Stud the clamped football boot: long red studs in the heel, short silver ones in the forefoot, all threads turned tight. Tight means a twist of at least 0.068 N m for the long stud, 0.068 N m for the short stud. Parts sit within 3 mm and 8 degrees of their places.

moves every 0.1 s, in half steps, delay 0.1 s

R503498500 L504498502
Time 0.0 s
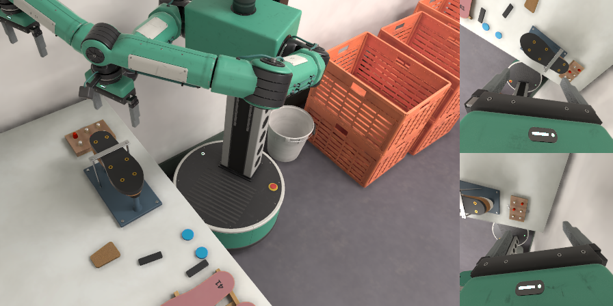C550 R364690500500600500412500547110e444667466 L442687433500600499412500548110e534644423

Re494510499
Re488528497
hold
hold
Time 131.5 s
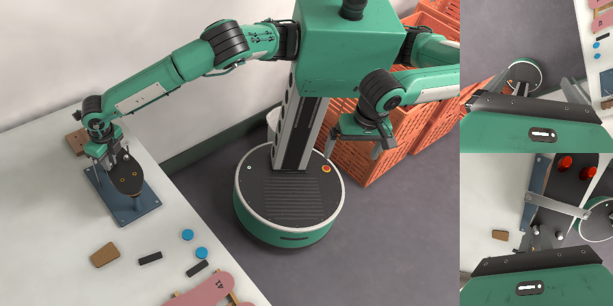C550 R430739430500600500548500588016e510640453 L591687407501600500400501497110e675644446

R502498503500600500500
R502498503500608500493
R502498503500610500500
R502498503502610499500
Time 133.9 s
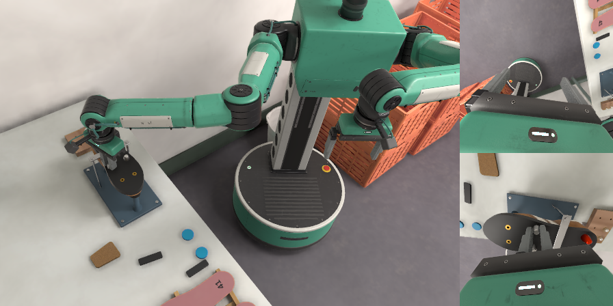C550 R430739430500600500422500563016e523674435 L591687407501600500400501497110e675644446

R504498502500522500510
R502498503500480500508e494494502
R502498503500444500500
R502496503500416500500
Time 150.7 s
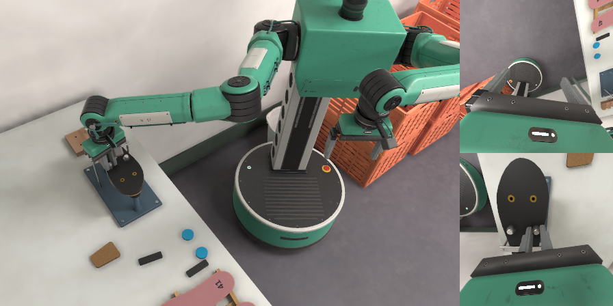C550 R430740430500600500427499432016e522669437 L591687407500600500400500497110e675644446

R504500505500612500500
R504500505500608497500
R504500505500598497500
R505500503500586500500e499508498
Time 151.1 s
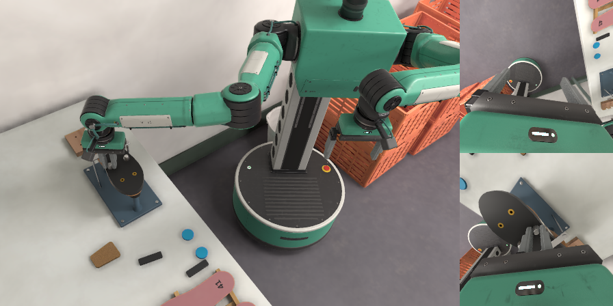C550 R430740430500600500400500507016e522673436 L591687407501600500400500497110e675644446

R504500502500570500500
R504500502500554500500
R504498502500540500500
R503498500500526500500
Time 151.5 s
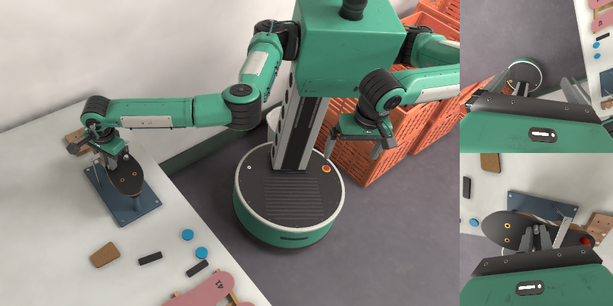C550 R430740431499600500415500553016e523674435 L591687407500600499400500497110e675644446

R503498500499514498500
hold
R501498502500500500500
hold
R503498500500504500500
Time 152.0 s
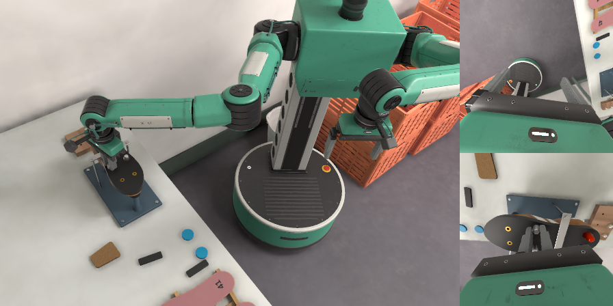C550 R430740431500600500421500561016e522675435 L591687407500600500400500497110e675644446

R503498500500528500500
R503498500500552500500
R502498503500562500500
R504498502497560500500
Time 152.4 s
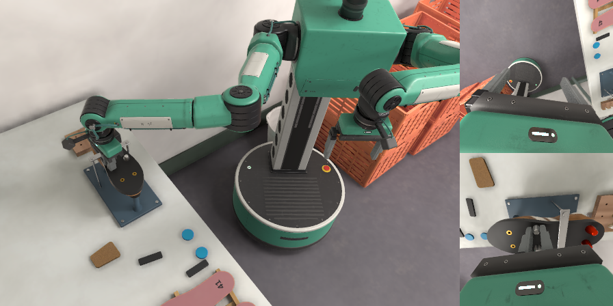C550 R430740430500600501434499575016e523675435 L591687407501600500400501497110e675644446

R502498503498546501500
R502498503500528500500
R502498503500514500500
hold
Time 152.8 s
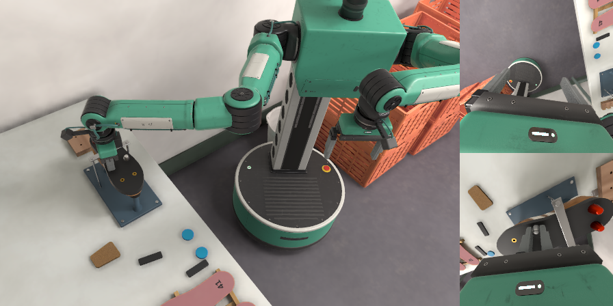C550 R431740431500600500463500593016e523677435 L591687407500600500400500497110e675644446

R501498502
hold
R501498502500498500510
R501498502500482500508
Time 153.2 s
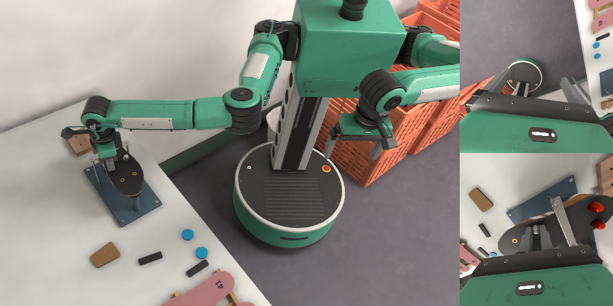C550 R431740431500600500465500594018e523677435 L591687407500600500400500497110e675644446

R502498503500462500500
R502496503500432500500
R501496502500404500500
R501496502500392500500
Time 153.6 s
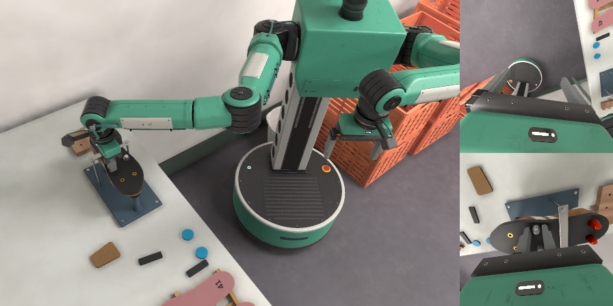C550 R431740431500600500432500573024e523676435 L591687407501600500400500497110e675644446

R501496502500392500500
R502496503500400500500
R502496503498420501485
R501496502498468501500
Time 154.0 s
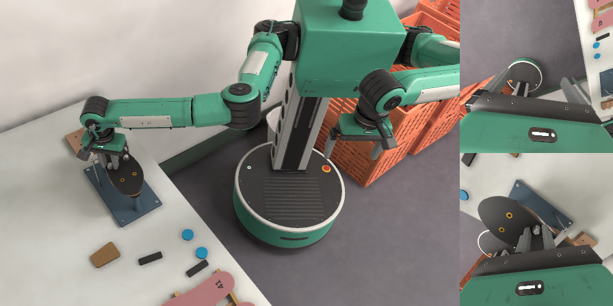C550 R430740431500600500400500505023e522673436 L591687407501600500400500497110e675644446

R504496502500520500500
R504496502500562500500
R503496500500586500500
R504496502500588500500
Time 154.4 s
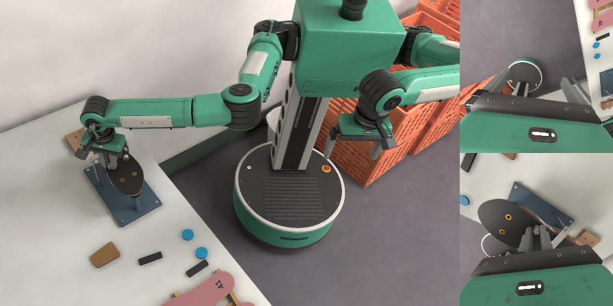C550 R430740431500600500404500527016e522674435 L591687407501600500400501497110e675644446

R504498502500580500500
R504498502499558498500
R501498502499534498500
R502498503500516500500
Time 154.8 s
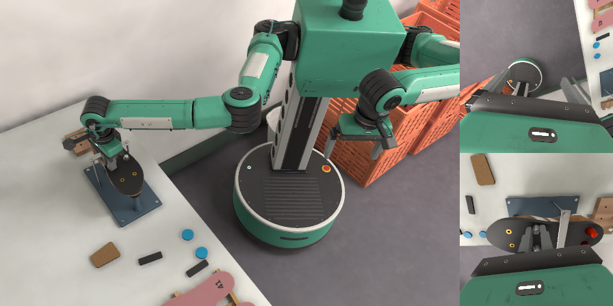C550 R430740431500600500429500571016e523676435 L591687407500600500400500497110e675644446

hold
hold
R504498502500528500500
R504498502500554500500
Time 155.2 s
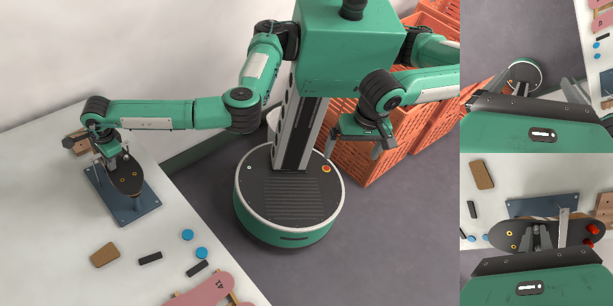C550 R430740431500600500434500576016e523676435 L591687407500600500400500497110e675644446

R501498502500562500500
R501498502500558500500e496502501
R501498502500544500500
R501498502498528501500
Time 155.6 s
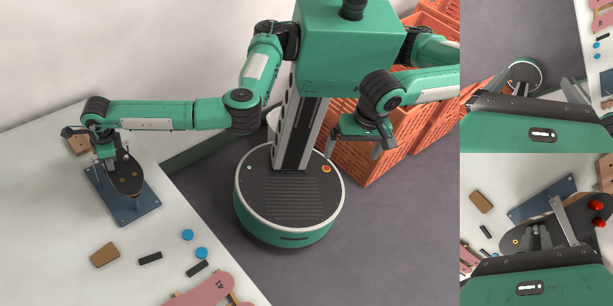C550 R431740430500600501473499596016e523677435 L591687407500600500400500497110e675644446

hold
R502496503500504500500
hold
hold
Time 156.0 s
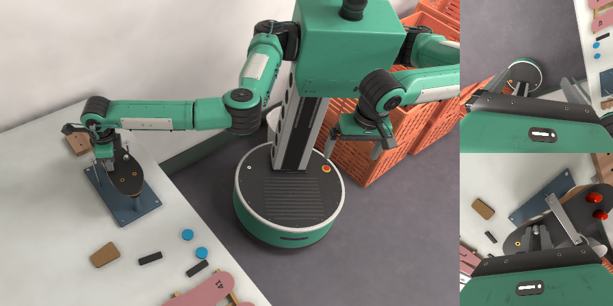C550 R430740430500600500481500598016e523677435 L591687407501600500400500497110e675644446

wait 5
R502496503500484500510
R502496503500460500508
R502496503500430500500
R502496503500404500500
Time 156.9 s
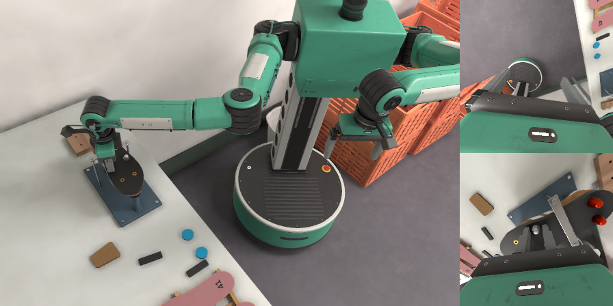C550 R431740431500600500467500594026e523677435 L591687407500600500400500497110e675644446

R501496502500392500500
R501496502500392500500
R501496502500402500500
R504498502500420500485
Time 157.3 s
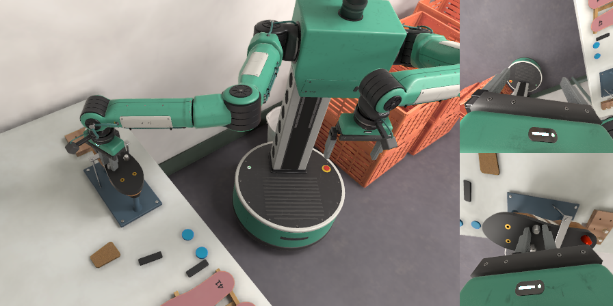C550 R430740431500600500411500545024e522674435 L591687407500600500400500497110e675644446

R504498502498468501500
R504498502500520500500
R504498502500562500500
R504498502500586500500
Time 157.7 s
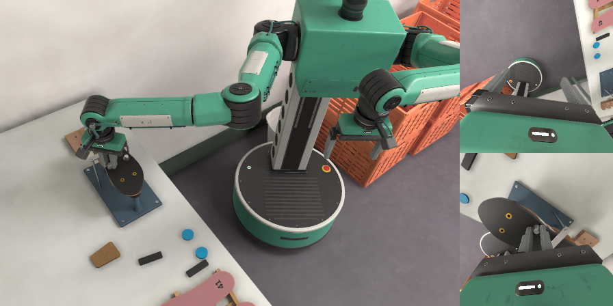C550 R430740431500600500402500521016e522674436 L591687407501600500400501497110e675644446

R504498502500590500500
R503498500500582500500
R501498502499558498500
R501496502499534498500
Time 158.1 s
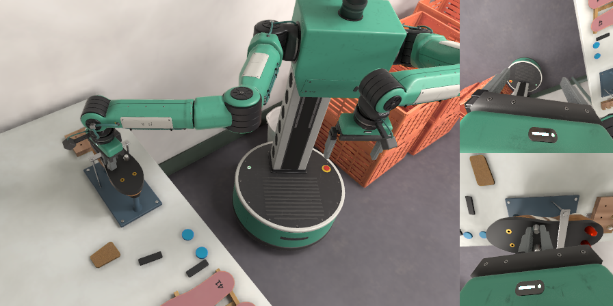C550 R431740431500600500433499574016e523676435 L591687407500600500400500497110e675644446

hold
R502496503498504501500
hold
hold
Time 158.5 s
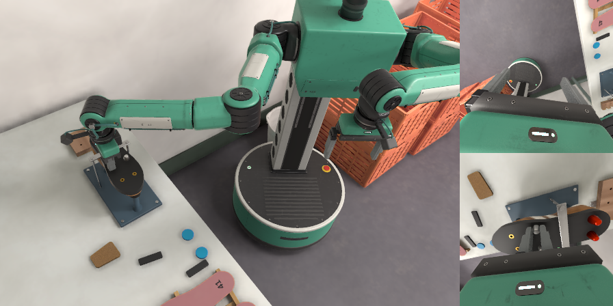C550 R430740431500600500445500584016e523677435 L591687407501600500400500497110e675644446

R502496503500520500500
R502496503500538500500
R502496503500544500500
R501496502500542500500
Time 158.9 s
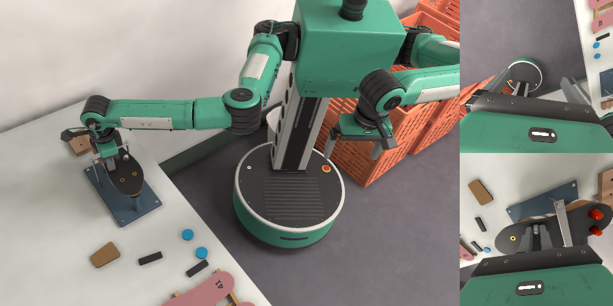C550 R431740431500600500458500591016e523677435 L591687407500600500400500497110e675644446

R502498503500530500500
R502498503500520500500
hold
hold
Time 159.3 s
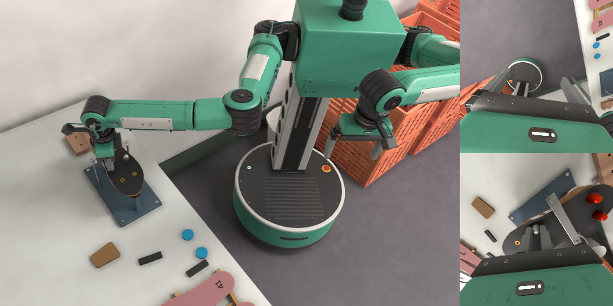C550 R431740430500600500480500598016e523678435 L591687407500600500400500497110e675644446

hold
R502498503500484500510
R502498503500462500508
R501496502501430502500e498492501
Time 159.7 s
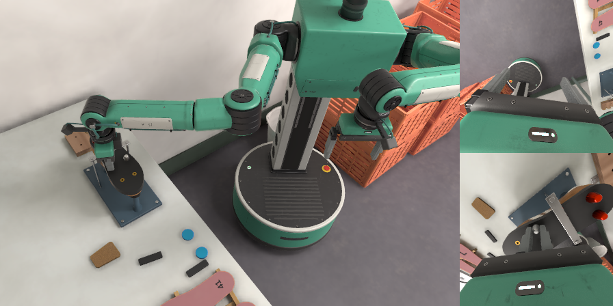C550 R431740431500600500477500597020e523678435 L591687407500600500400500497110e675644446

R501496502501404502500
R501496502500392500500
R501496502500392500500
R501496502500402500500
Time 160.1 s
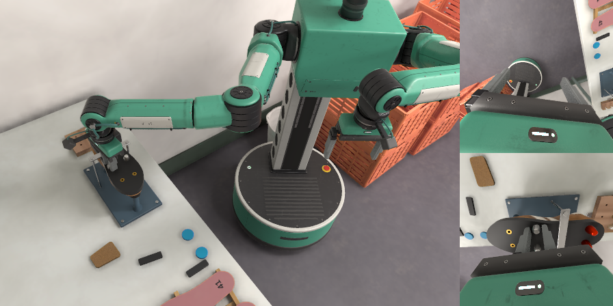C550 R431740431500600500422500563024e522675435 L591687407500600500400500497110e675644446

R502496503500420500485
R502496503500468500500
R504498502500520500500
R504498502500562500500
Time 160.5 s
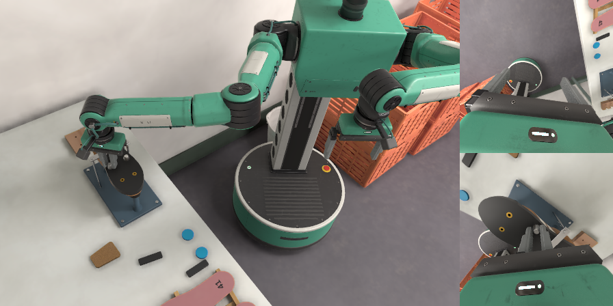C550 R430739431500600500401500514016e522673436 L591687407501600500400501497110e675644446

R504498502500586500500
R504498502500590500500
R503498500500582500500
R501496502500558500500
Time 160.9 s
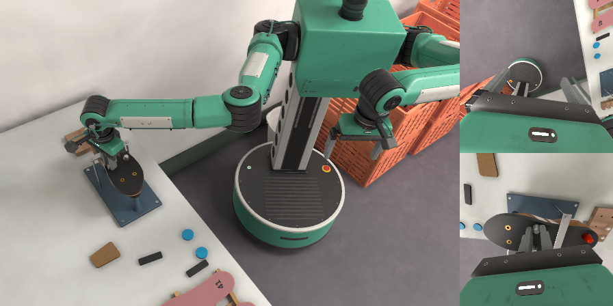C550 R431740431500600500423500564017e523676435 L591687407500600500400500497110e675644446

R501496502500534500500
R502496503498516501500
hold
hold
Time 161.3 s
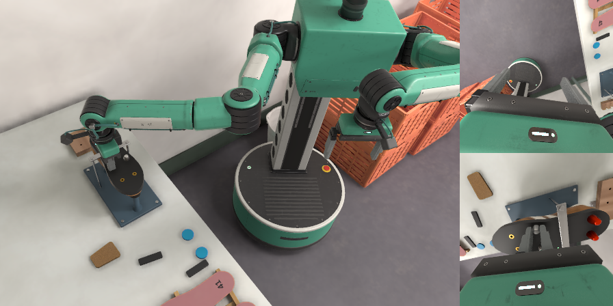C550 R430740430500600500446500584016e523677435 L591687407501600500400500497110e675644446

R502496503500518500500
R502496503500538500500
R502496503500544500500
R501498502500540500500
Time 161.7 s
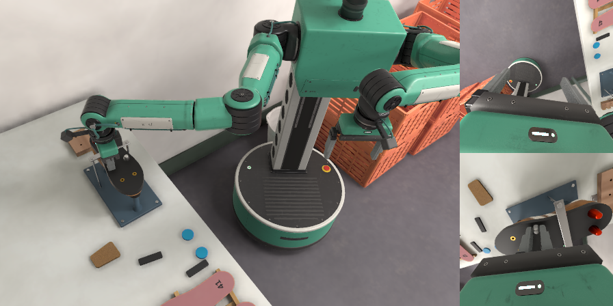C550 R431740431499600500458500591016e523677435 L591687407500600500400500497110e675644446

R501498502500530500500
R501498502499518498500
R502498503499510498500
hold
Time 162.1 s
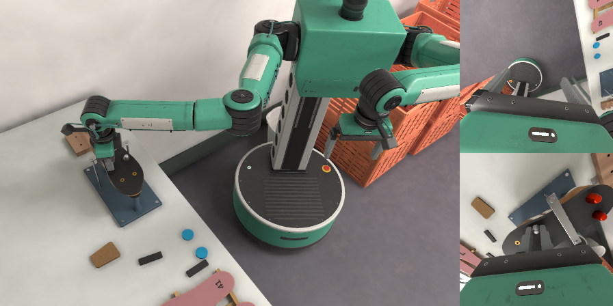C550 R431740430500600500480500598016e523678435 L591687407500600500400500497110e675644446

hold
R502498503501482502510
R502496503501460502508e496494501
R501496502500430500500
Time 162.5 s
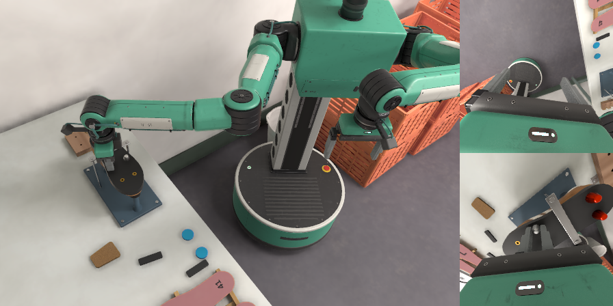C550 R431740431500600500476500597026e523678435 L591687407501600500400500497110e675644446

R501496502500404500500
R501498502500392500500
R503496500500392500500
R502496503498402501500
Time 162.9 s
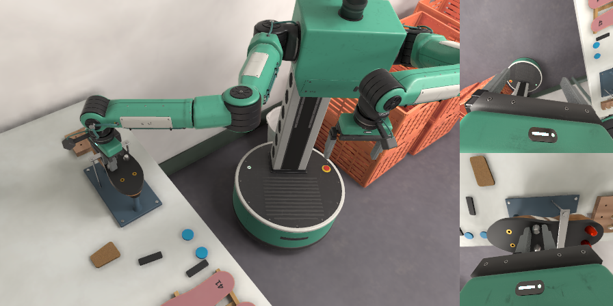C550 R430740431500600500422500562024e522675435 L591687407500600500400500497110e675644446

R502496503498422501485
R501496502500468500500
R503496500500520500500
R503496500500560500500
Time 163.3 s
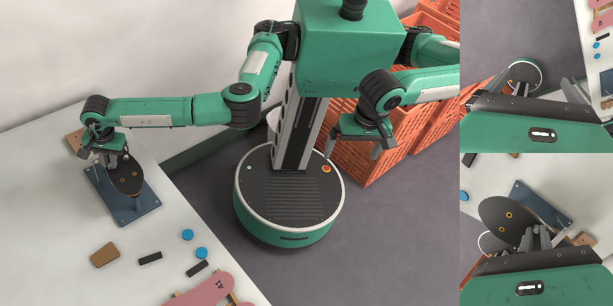C550 R430739431500600500401500514016e522673436 L591687407501600500400500497110e675644446

R504496502500584500500
R504496502500590500500
R504498502500582500500
R504498502499558498500
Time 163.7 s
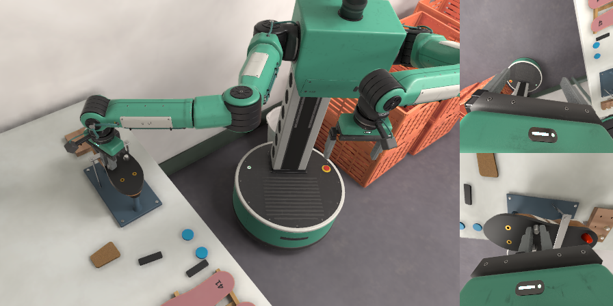C550 R430739431500600500423500564017e523676435 L591687407501600500400501497110e675644446

R501498502499534498500
R501498502
hold
hold
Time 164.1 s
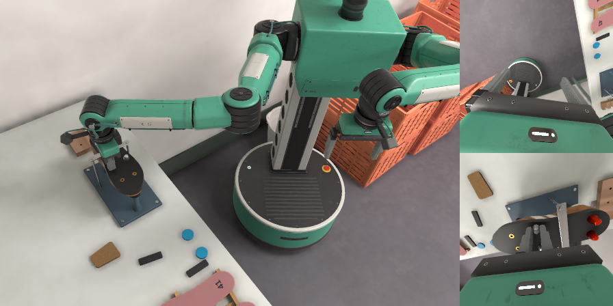C550 R431739431500600500445500584016e522677435 L591687407500600500400500497110e675644446

R501498502498520501500
R501498502498540501500
R502498503500544500500
R502496503500540500500
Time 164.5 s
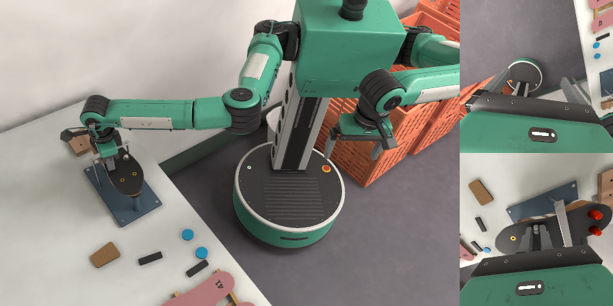C550 R430739430500600500458500591016e523677435 L591687407500600500400500497110e675644446

R501496502500530500500
R501496502500520500500
R502496503500510500500
hold
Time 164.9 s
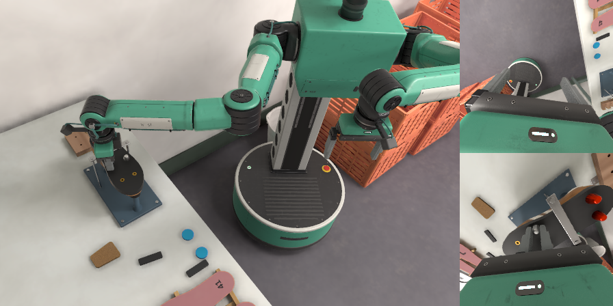C550 R430739430500600500480500598016e523678435 L591687407501600500400501497110e675644446

hold
R502496503500484500510
R502496503500462500508
R502496503500430500500e494490502
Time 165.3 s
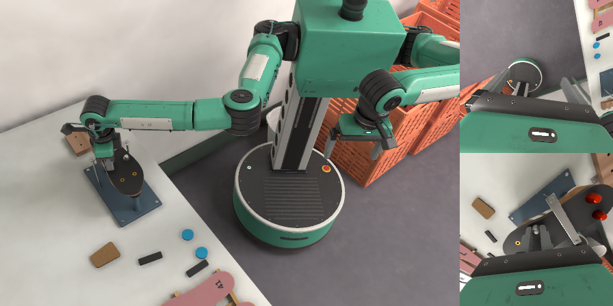C550 R430739430500600500477500597018e523678435 L591687407501600500400500497110e675644446

R501498502500402500500
R501498502500392500500
R503496500498392501500
R504496502498402501500
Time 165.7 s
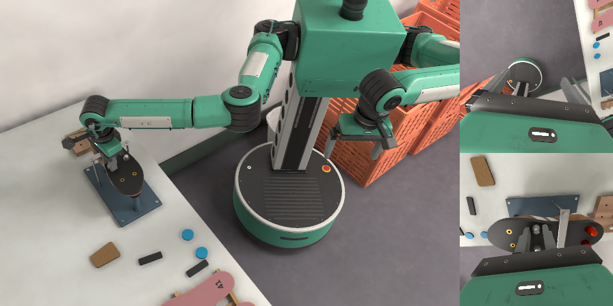C550 R430739431500600500422500563026e522675435 L591687407500600500400500497110e675644446

R502496503501420502485
R501498502501468502500
R503496500500520500500
R503496500500562500500
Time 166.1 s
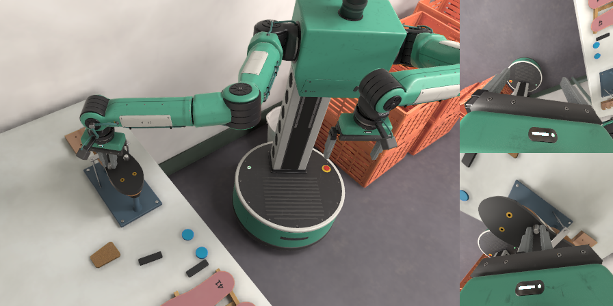C550 R430739431500600500401500514016e522673435 L591687407501600500400500497110e675644446

R504496502500586500500
R504496502500590500500
R504498502499580498500
R504498502497558500500
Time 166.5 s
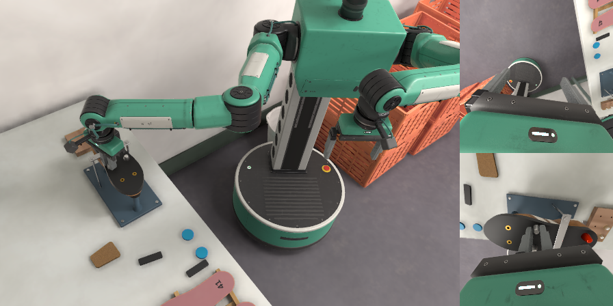C550 R430739431500600501423499564017e523676435 L591687407501600500400501497110e675644446

R502498503498534501500
R501498502500516500500
hold
hold
